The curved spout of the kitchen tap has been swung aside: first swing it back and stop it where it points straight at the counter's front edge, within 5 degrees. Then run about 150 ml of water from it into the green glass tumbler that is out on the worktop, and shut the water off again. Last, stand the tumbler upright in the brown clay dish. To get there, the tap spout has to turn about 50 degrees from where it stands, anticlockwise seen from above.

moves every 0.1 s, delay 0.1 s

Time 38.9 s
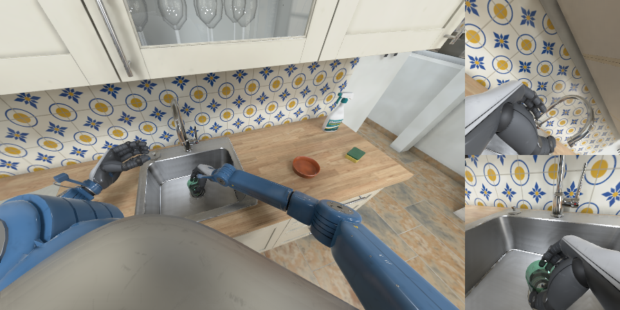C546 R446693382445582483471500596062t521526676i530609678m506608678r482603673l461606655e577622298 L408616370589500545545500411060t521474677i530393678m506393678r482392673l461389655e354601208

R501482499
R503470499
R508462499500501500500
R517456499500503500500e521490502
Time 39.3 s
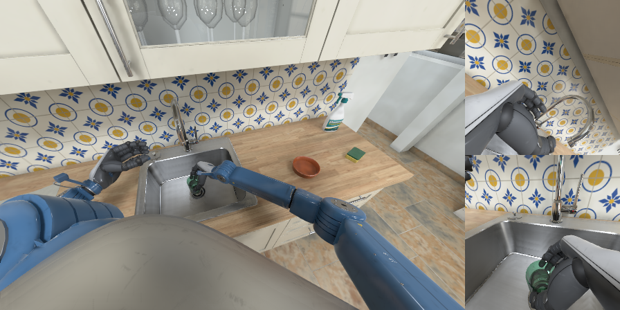C546 R447685381445582484472500596062t521525676i530609678m506608678r482602673l461605655e579620298 L408616370589500545545500411060t521474677i530393678m506393678r482392673l461389655e354601208

R527453500500505500500
R533452500499505501500
R537452500499505501500
R539454500499506500500
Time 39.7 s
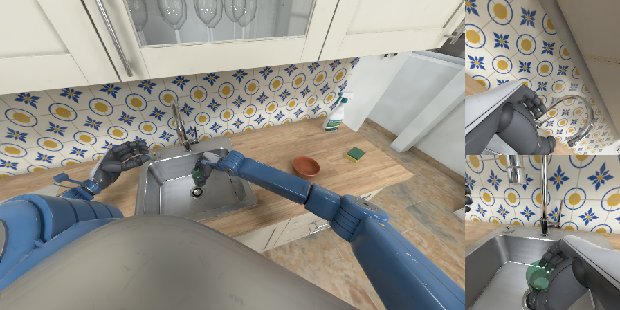C546 R460664382443582489480499598062t521525676i530609678m506608678r482602673l461605655e594615298 L408616370589500545545500411060t521474677i530393678m506393678r482392673l461389655e354601208

R539454500499506500500
R540455500499506500500
R543457500499506500500
R547462501499507500500e532486491
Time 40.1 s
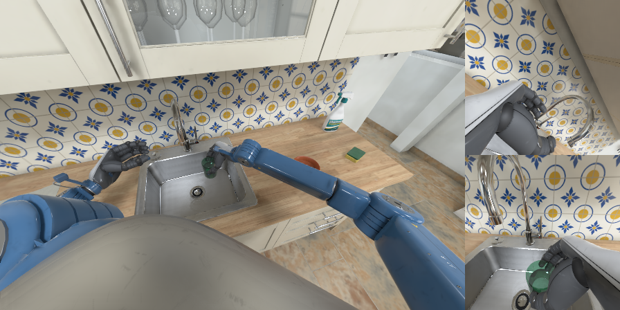C546 R476646383443582495491499600062t521525676i530609678m506608678r482602673l461605655e609608295 L408616370589500545545500411060t521474677i530393678m506393678r482392673l461389655e354601208

R551468501499508500500e532489487
R555477501499509500500e534491483
R558484501500510500500
R559492501499510500500
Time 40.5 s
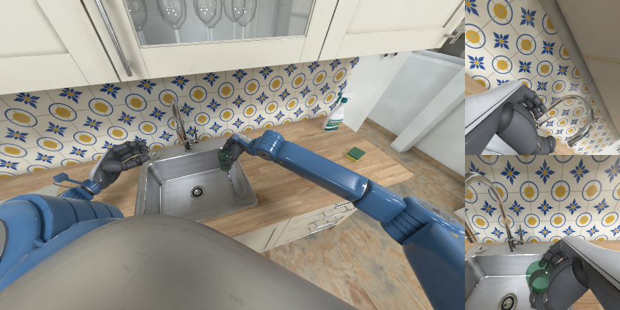C546 R495637384442582502502499600062t521525676i530609678m506608678r482602673l461605655e619605290 L407616370589500545545500411060t521474677i530393678m506393678r482392673l461389655e354601208

R559496500499510500500
R560499501499510500500
R561500501500510499500
R561500501500510499500
